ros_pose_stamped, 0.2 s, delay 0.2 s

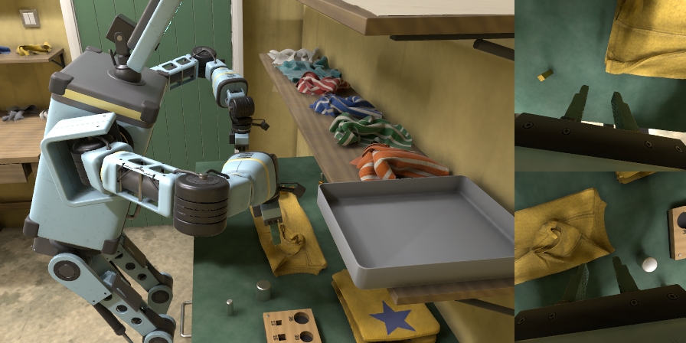R 461 -223 926, 18 1 -98, 0 -100 -1, 40. L 404 226 924, -1 0 -100, -6 -100 0, 38. Base. Camera 316 -1121 1600, 9 88 -47, 99 -11 0
right_pose: {position: {x: 0.4610, y: -0.2229, z: 0.9258}, orientation: {x: -0.996, y: -0.001, z: -0.091, w: 0.004}}
right_gripper: {position: 0.0404}
left_pose: {position: {x: 0.4041, y: 0.2256, z: 0.9241}, orientation: {x: 0.999, y: -0.032, z: -0.006, w: 0.000}}
left_gripper: {position: 0.0384}
base: {forward: 0.0000, left: 0.0000, turn_left: 0.000}

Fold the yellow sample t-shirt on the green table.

right_pose: {position: {x: 0.4608, y: -0.2081, z: 0.9257}, orientation: {x: -0.996, y: -0.001, z: -0.091, w: 0.005}}
left_pose: {position: {x: 0.4041, y: 0.2252, z: 0.9243}, orientation: {x: 0.999, y: -0.032, z: -0.006, w: 0.000}}
base: {forward: 0.0000, left: -0.0138, turn_left: 0.000}
